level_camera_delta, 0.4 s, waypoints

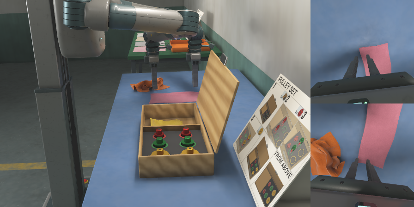R -23 521 1750, 1 100 0, 7 0 -100, 31. L 187 520 1769, 0 100 0, -3 0 -100, 33. Base. Camera 1379, -1 33 94, 100 4 0

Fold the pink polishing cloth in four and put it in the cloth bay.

R518484443502457496508 L482485519498544496506 B500500500
